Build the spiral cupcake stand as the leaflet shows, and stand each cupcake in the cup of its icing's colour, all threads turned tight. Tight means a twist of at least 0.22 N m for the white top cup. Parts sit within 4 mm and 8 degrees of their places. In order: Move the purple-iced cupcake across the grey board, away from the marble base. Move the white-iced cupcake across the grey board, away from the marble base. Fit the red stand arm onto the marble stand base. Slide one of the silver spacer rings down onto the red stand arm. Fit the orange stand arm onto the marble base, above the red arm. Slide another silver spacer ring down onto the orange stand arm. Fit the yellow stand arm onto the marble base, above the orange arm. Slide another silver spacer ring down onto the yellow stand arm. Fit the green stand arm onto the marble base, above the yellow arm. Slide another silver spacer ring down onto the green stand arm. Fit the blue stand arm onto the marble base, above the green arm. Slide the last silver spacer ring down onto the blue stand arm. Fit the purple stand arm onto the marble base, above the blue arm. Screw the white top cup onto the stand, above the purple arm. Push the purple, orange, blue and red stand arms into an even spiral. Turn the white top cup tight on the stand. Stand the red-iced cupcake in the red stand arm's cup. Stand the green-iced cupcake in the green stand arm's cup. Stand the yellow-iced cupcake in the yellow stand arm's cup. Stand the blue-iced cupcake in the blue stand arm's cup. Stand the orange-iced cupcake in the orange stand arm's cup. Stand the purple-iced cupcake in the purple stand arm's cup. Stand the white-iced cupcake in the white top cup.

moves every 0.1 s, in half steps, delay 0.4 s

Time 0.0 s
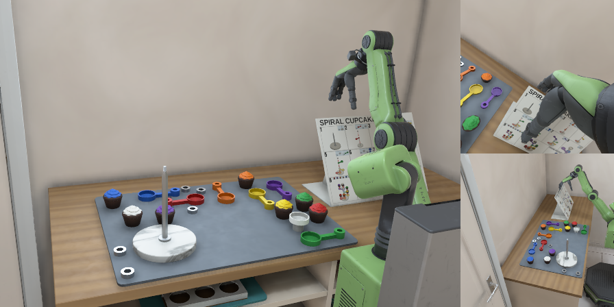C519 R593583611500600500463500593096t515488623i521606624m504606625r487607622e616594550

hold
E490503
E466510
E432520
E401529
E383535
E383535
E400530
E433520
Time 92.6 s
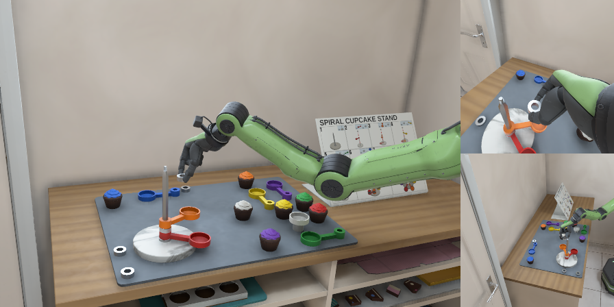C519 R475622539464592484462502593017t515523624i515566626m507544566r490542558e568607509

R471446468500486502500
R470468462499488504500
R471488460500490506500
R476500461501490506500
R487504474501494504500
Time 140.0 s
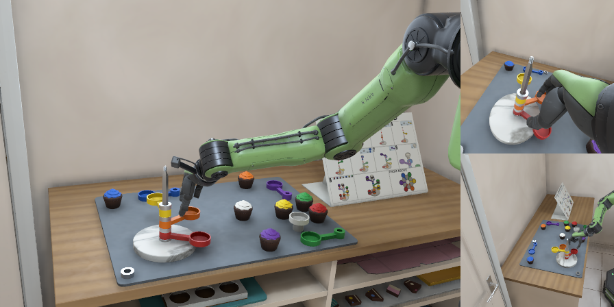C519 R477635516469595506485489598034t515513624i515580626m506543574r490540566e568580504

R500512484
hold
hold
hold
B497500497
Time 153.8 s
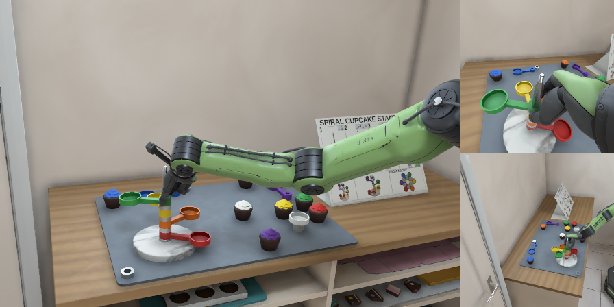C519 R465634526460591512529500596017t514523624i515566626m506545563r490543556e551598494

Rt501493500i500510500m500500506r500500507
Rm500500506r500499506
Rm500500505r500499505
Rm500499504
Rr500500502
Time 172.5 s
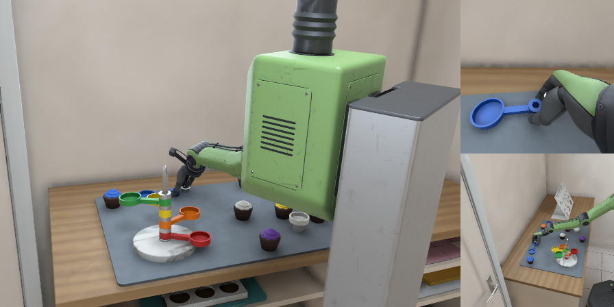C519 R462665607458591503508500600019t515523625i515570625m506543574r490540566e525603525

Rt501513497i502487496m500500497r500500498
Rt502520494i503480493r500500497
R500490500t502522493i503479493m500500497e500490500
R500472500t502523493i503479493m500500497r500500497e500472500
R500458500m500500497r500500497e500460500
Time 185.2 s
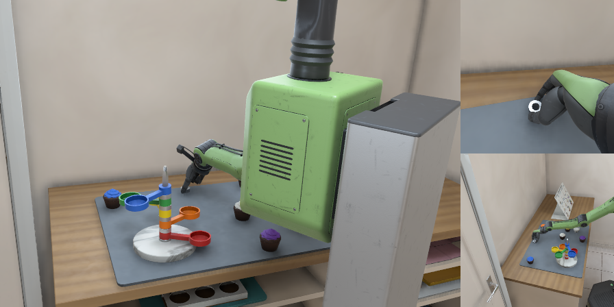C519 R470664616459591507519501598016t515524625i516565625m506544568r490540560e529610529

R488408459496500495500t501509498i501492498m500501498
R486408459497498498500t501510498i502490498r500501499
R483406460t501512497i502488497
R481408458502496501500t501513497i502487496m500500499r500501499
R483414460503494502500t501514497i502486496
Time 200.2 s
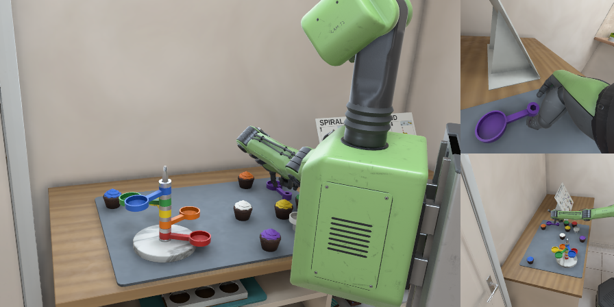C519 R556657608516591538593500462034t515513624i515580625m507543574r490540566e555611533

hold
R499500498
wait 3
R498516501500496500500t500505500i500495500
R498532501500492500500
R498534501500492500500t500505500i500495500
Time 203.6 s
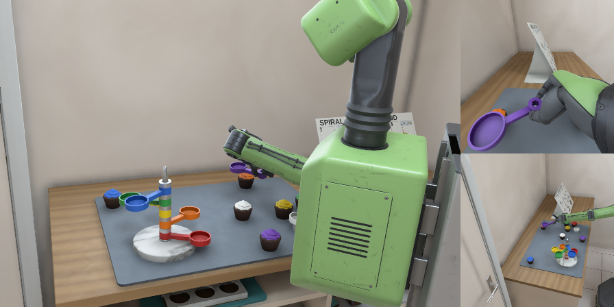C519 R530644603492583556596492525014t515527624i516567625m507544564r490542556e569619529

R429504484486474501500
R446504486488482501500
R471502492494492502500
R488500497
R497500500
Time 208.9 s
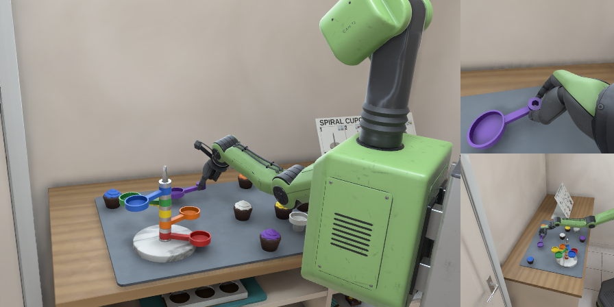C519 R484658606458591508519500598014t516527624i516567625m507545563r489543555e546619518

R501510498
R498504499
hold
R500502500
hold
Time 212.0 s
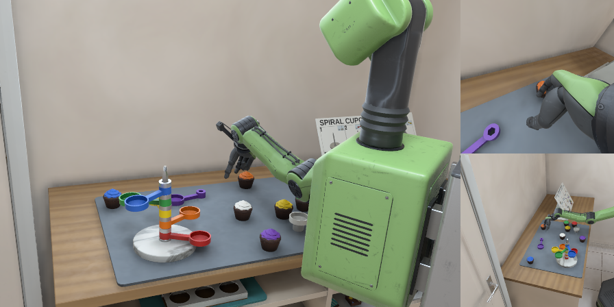C519 R514644612466593511555510583034t515513624i515580625m506544574r490541565e558615525

R588440497501536498500
R588438497503536500500
R586440496503536500500
R580442494503534500500
R566452492503528500500
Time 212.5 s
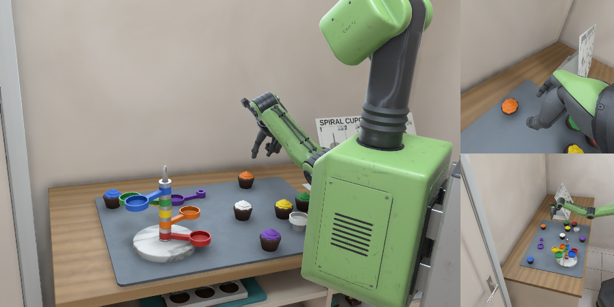C519 R540626613473594522582511557034t515513624i515580625m506544574r490541565e568609530

R549466494503520500500
R527482496503510500500
hold
hold
hold
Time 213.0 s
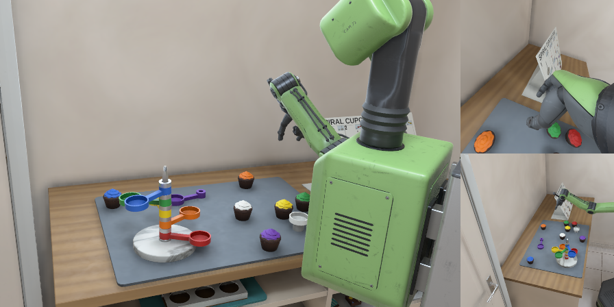C519 R557614612479593530593510535034t515513624i515580625m506544574r490541565e578603533

R498502499500500500500
hold
B502500504
B506500514
B513500529
B520501544
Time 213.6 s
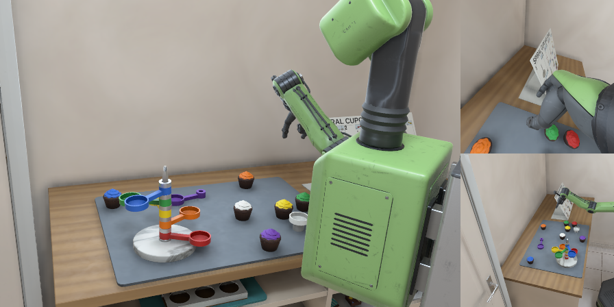C519 R558613612479593531594509534034t515513624i515580625m506544574r490541565e578603533

R492502500 B525501556
B529502563
R497498497 B532502567
B533502570
B531502568
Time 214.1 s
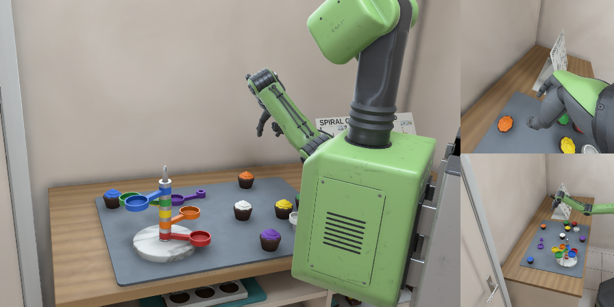C519 R525613613475593528588510546034t515513624i515580625m506544574r490541565e555603537

B528502564
B525501555
B520501543
R504498500 B513501530
R505498502 B506500515
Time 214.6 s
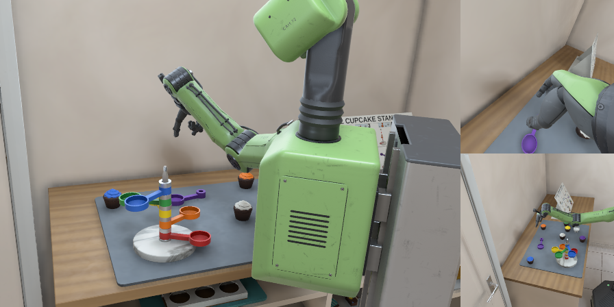C519 R458613602469593521574510567034t515513624i515580625m506544574r490541565e507603537

R508496503
hold
hold
hold
R509516505500510500500 B500500500
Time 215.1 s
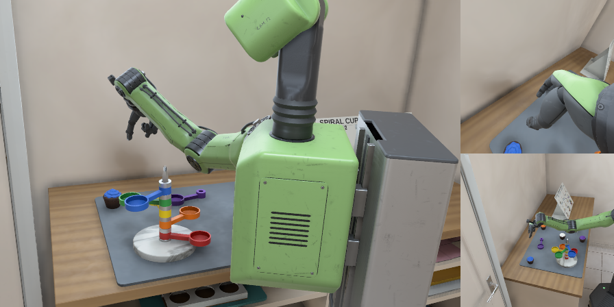C519 R436613594468593518567509573034t515513624i515580625m506544574r490541565e490603534

R523530514497520499500
R537544521497528499500
R543552525497534499500
R547556523497536499500
R548552521499536498500
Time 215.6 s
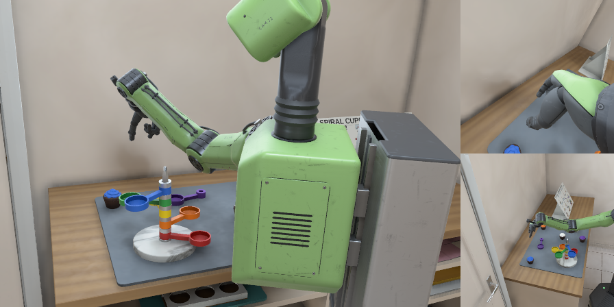C519 R439616596469593520572510568034t515513624i515580625m506544574r490541565e491604535

R551552517499538498500
R552552515499538498500
R552550510501536497500
R551550509503536497500
R553548506503536497500
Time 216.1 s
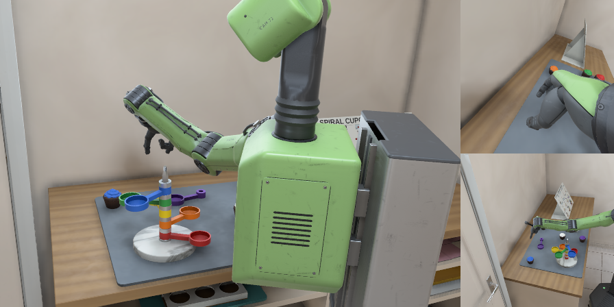C519 R452631603478594527591510540034t515513624i515580625m506544574r490541565e495606535

R554548505502536495500
R557546502504536494500
R556546498506536493500
R555544496508536492500
R554542494508534492500
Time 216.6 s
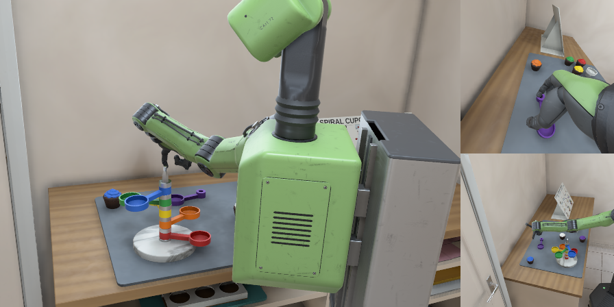C519 R468646606493594535600506504034t515513624i515580625m506544574r490541565e496607535

R546534496506526493500
R533524497505518496500
R518510497503510497500
hold
hold
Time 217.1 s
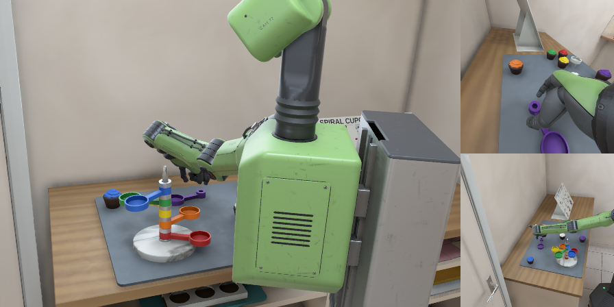C519 R481656605509591540597501476034t515513624i515580625m506544574r490541565e498609535

hold
R500500500
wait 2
R499516498500498500500t500504500i500496500
R499532498500496500500t500505500i500495500
R500534500500496500500t500505500
R500526500500496500500t500504500i500495500
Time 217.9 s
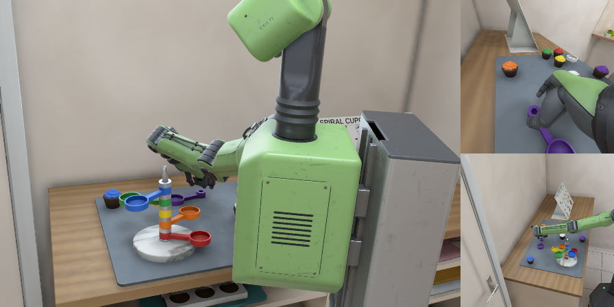C519 R484657605512591540596500472034t515513624i515580625m506544574r490541565e498610535

R498516501t500504500i500495500
R500508500500498500500t500504500
Rt500504500i500496500
Rt500504500i500496500
Rt500504500i500496500
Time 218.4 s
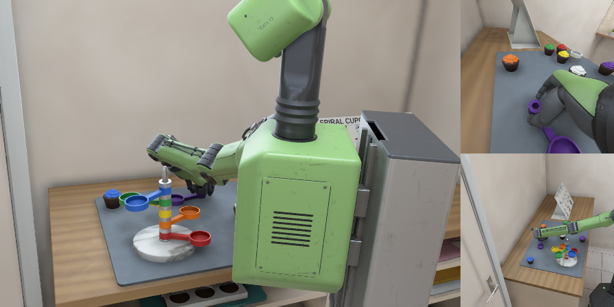C519 R484665605510591541597500475025t515519624i516573625m506544574r490541565e497612534

Rt499504500i499495500
Rt499504500i499495500
Rt500503499i500497499
Rt501511497i501490497m500500498r500500499
Rt502519494i503482494m500500497r500500497
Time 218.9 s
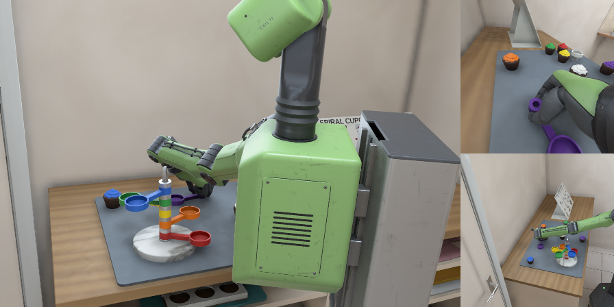C519 R484665605510591541597500476017t515524625i515568626m506544574r490541565e498612534

Rt502521494i503480494
Rt502521494i503479493m500500497r500500497
Rm500500497r500500497
Rm500500497
Rm500500497r500501497
R497498499
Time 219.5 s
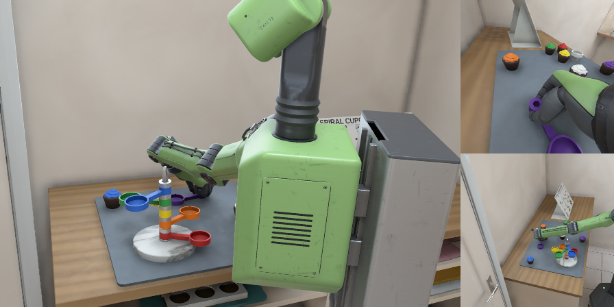C519 R484665605510591541597500476014t515526624i515567625m506544572r490541563e498612534

R488488498502494499500m500500497r500501497
R478476499506486498500
R466464497506476498500m500500497r500501498
R458456494506470498500
R457456492504466498500
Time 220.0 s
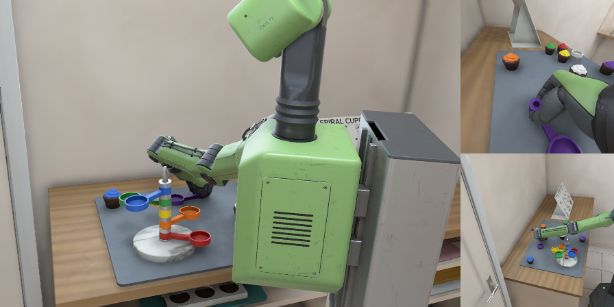C519 R483665605510591541597500476014t515526624i515566625m506544567r490542559e498613534

R460458493501464497500m500501498r500501499
R463460494500464496500
R465462493500464496500
R466464493502466495500
R470464491502468495500
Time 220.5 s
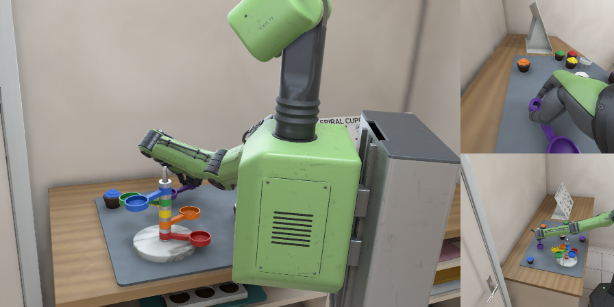C519 R473654604500589546600498502014t515526624i515566625m506544564r490543556e504616534

R475470493502474495500
R482478494503480497500
R490488496501490497500
hold
R500500500500500500500
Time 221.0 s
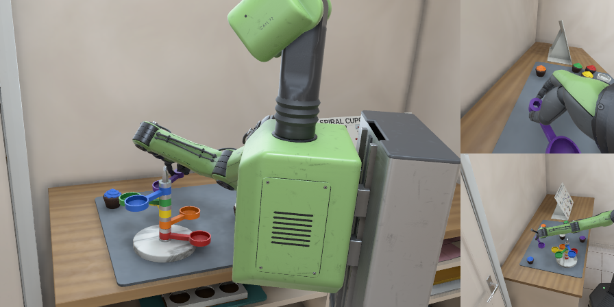C519 R464644602490588546594493533015t515526624i515566625m506545562r490544556e508615535

R500500500
R500498500
R500490500e500492500
R499476498e500476500
R499460498e500462500
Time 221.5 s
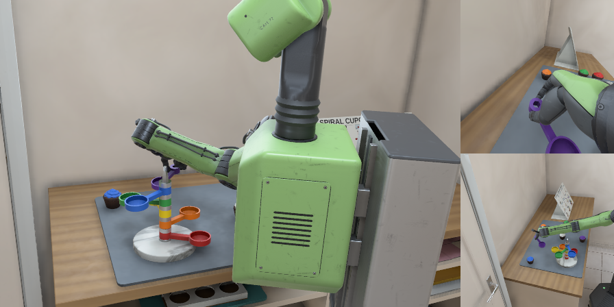C519 R462642601488588546591492540015t515526624i515566625m506545562r490544556e509615536

R499450498e498456501
R500448500e499456503
R500456500e500458500
R500460500e500458500
R500458500e500458500
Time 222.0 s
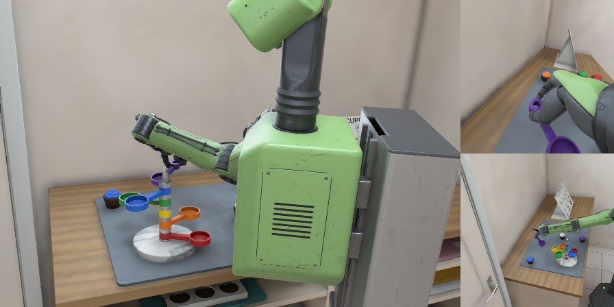C519 R462636601488588546592492539015t515526624i515566625m506545562r490544556e509608536

R499460498e500460500
R499460498e500460500
R500468500e501462497
R500482500e501474497
hold
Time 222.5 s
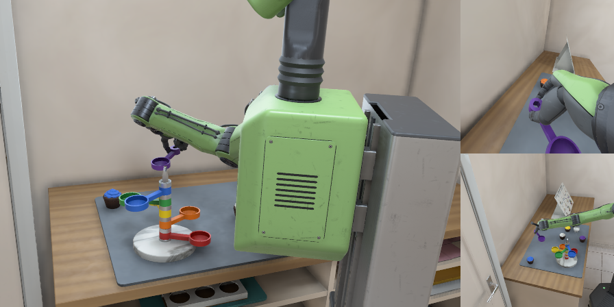C519 R462624601488588546592492539015t515526624i515566625m506545562r490544556e509597536

hold
hold
hold
hold
B497500499
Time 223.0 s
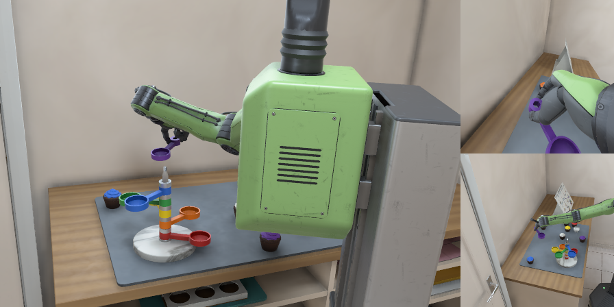C519 R462618601488588546591492540015t515526624i515566625m506545562r490544556e509591535

Rt501521494 B489500496
B479500491
B468500486
B458501482
B450501478
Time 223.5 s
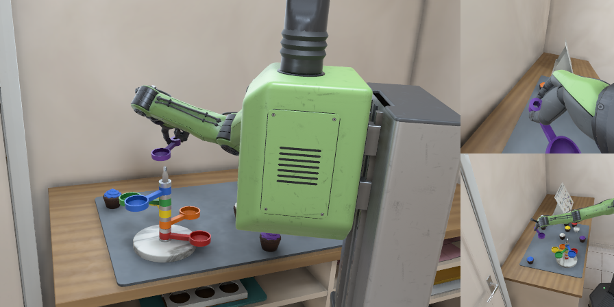C519 R464619601489588546592491539015t515526624i515566625m506545562r490544556e511591535

B443501477
R502498499 B438501475
B435502473
B433502471
B434502473
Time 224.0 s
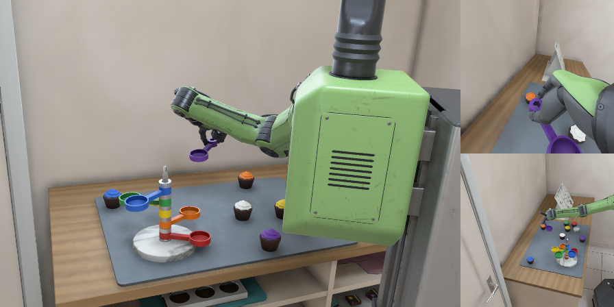C519 R501618603492588547594492533015t514526624i515566625m506545562r490544556e543591534

B436502474
B439501476
B445501479
B452501480
B460501482
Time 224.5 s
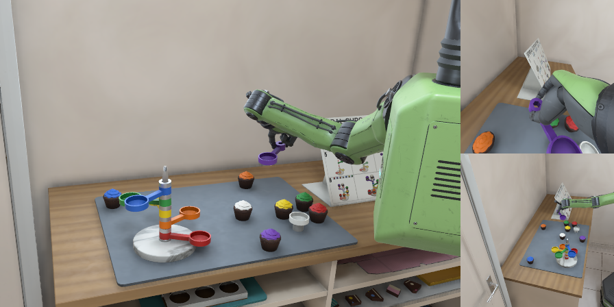C519 R557618600497588547597492522015t514526624i515566625m506545562r490544556e590591527

R496500501 B470501488
B481500492
B491500498
B498500504
B501500515
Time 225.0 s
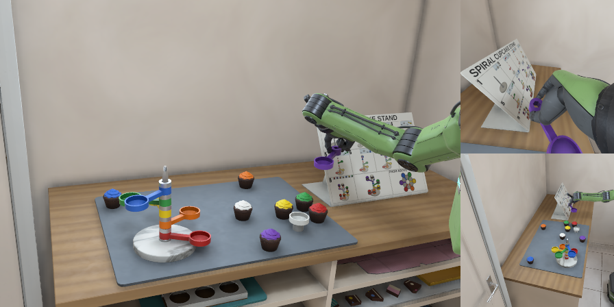C519 R595618594500588547599492515015t514526624i515566625m506545562r490544556e622591519

R499500498 B501500528
R498498497 B500500542
B499500553
B500500562
B500500568
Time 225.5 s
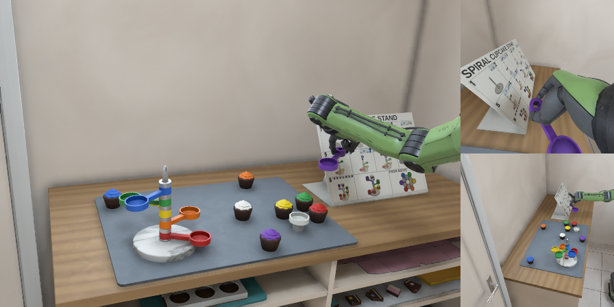C519 R587618593498588547598492519015t514526624i515566625m506545562r490544556e619591518

R496500497 B500500573
R497500497500498500500 B500500576
R499498498 B500500576
B500500573
B500500568
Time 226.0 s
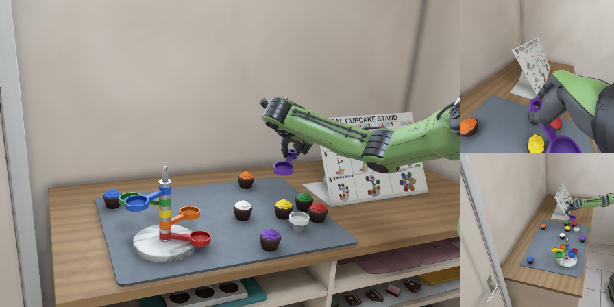C519 R542618578487588545590492542015t514526624i515566625m506545562r490544556e591591514

B500500562
B500500553
B500500542
R502500502 B500500530
B500500517
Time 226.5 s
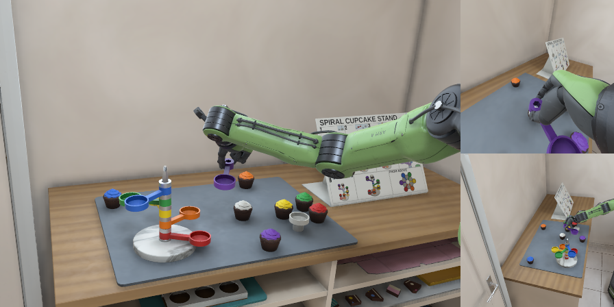C519 R494618547474588540574492567015t514526624i515566625m506545562r490544556e562591501

R502498504500502500500
R502498502
hold
hold
hold
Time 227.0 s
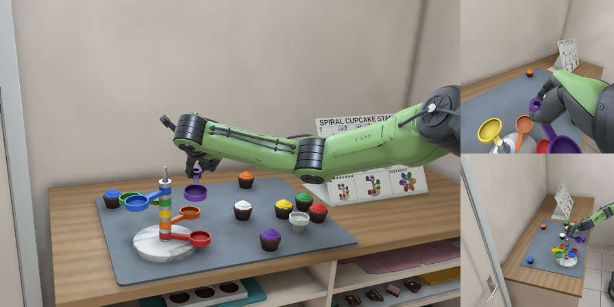C519 R483618537472588538569491572015t514526624i515566625m506545562r490544556e552591494

R488476492498492500500
R474452486494484498500
R460436478490478498500
R450432475488472500500
R446450471490472502500
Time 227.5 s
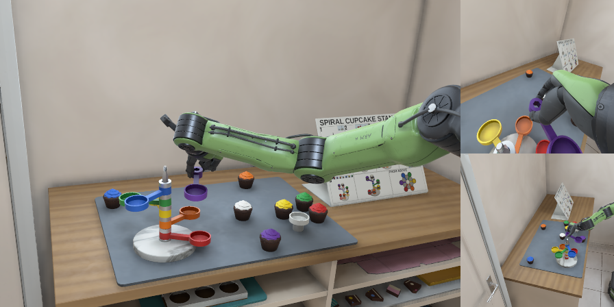C519 R483617537471588537568492573015t514526624i515566625m506545562r490544556e551591494

R450474471492474504500
R456496473494478504500
R462508476496482506500
R476508484498490504500
hold
